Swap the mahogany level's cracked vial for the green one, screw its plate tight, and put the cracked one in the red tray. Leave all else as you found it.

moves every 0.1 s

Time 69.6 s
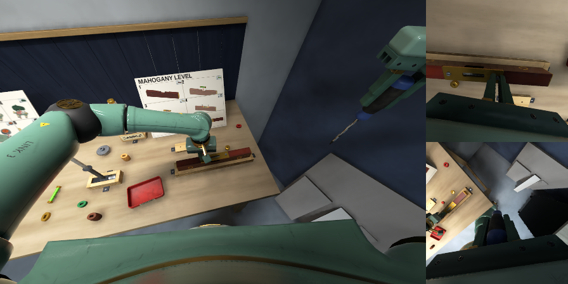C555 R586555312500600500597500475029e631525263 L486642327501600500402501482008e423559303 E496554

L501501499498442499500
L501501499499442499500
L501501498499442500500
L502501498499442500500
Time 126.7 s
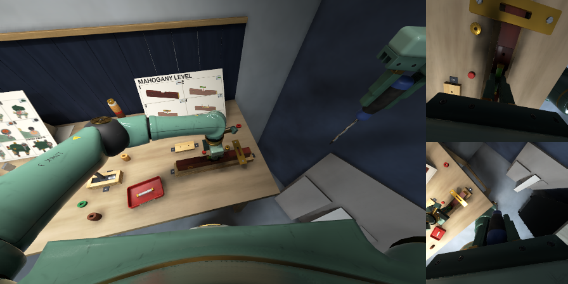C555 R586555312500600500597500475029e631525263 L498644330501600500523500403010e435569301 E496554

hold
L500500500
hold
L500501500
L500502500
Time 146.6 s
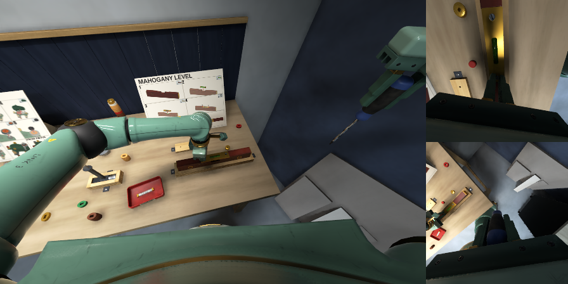C555 R586555312500600500597500475029e631525263 L485643327499600500493500400008e422570299 E496554

L505500499501558499500
L505500499501558499500
L504500498500557499500
L504500498500558499500
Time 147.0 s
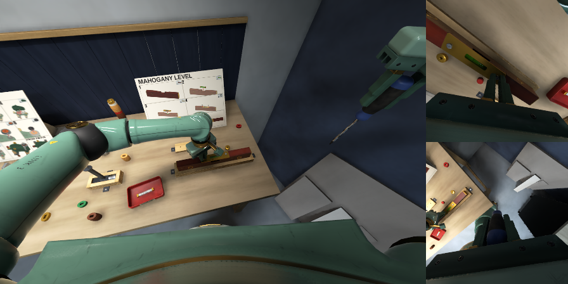C555 R586555312500600500597500475029e631525263 L486643327499600500421499439008e422571298 E496554

L503500498500558499500
L503500498500558499500
L503500498500557499500
L502500498500558500500
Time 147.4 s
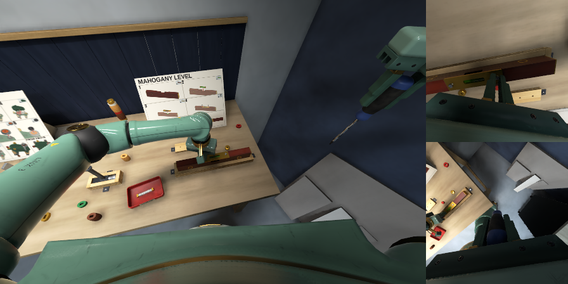C555 R586555312500600500597500475029e631525263 L486643327500600500404500528008e422572298 E496554

L502500498500558500500
L501500498500558500500
L501500498500558500500
L500500499500557500500
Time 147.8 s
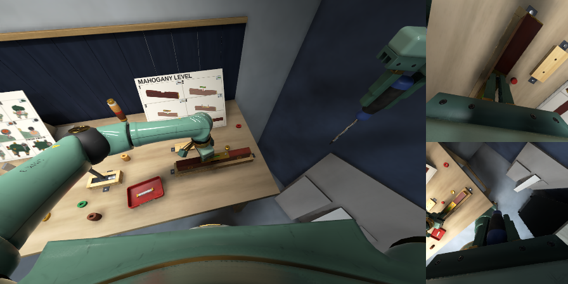C555 R586555312500600500597500475029e631525263 L486643327500600500458499591008e422574297 E496554

L500500499500553500500
L500500499500534500500
hold
L499500500500502500500
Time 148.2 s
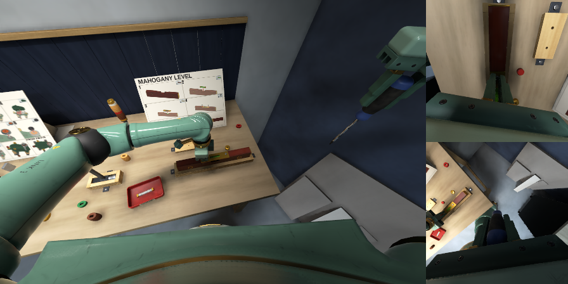C555 R586555312500600500597500475029e631525263 L486643327500600500498500600008e422574297 E496554

hold
hold
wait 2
L499500500500477500510
L500500500500453500509
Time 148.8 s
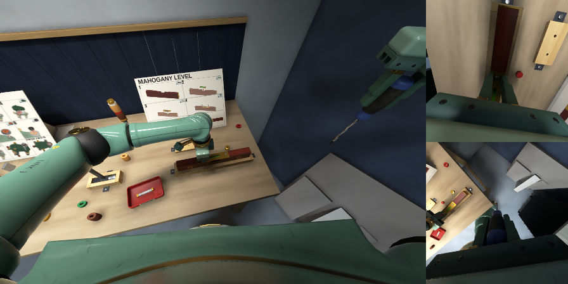C555 R586555312500600500597500475029e631525263 L486643327500600500475500597018e422574297 E496554

L500499499500444500500
L500499499500443500500e500494503
L500499500499443499500
L500499500499443499500
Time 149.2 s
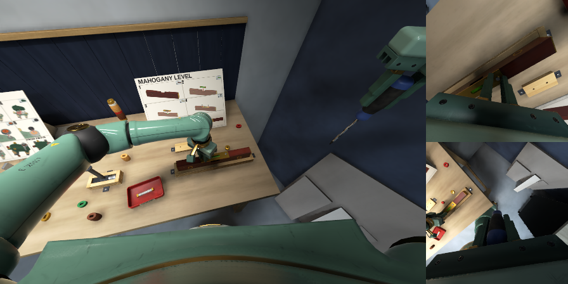C555 R586555312500600500597500475029e631525263 L486643327500600500411500546017e422572298 E496554

L500499500500442500500
L500500499500443500500
L500500499500443500500
L500500500499443500500
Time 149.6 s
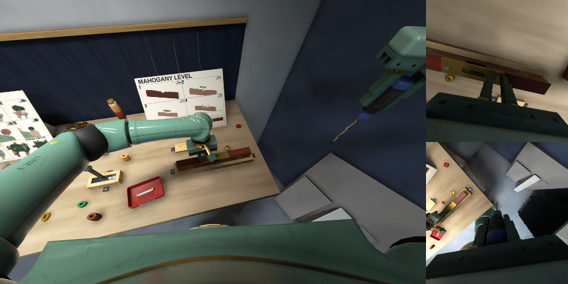C555 R586555312500600500597500475029e631525263 L486643327500600500406500465017e422571298 E496554

L500499500499443500500
L500499499500443500500
L500499499500443500500
L500500500499442499500
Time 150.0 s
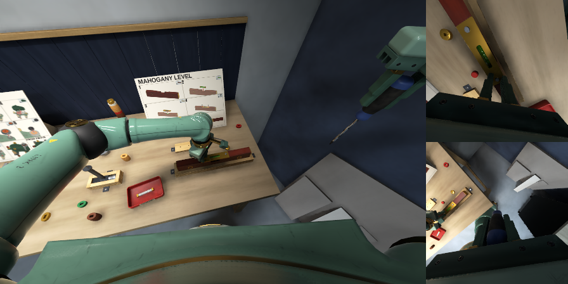C555 R586555312500600500597500475029e631525263 L486643327500600500464500407017e422570299 E496554

L500500500499442499500
L499500499499443500500
L500499499500443500500
L500499500500443500500
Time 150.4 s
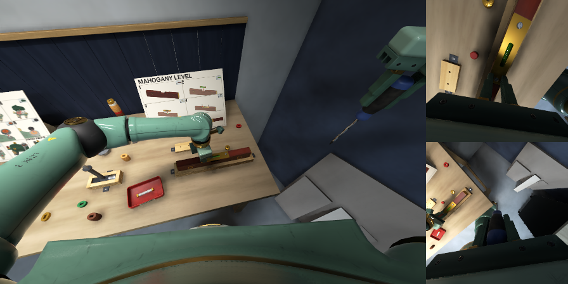C555 R586555312500600500597500475029e631525263 L486643327500600500546500411017e422569299 E496554

L500499500499443500500
L500500500499443500500
L500500500500443500500
L500499499500442500500
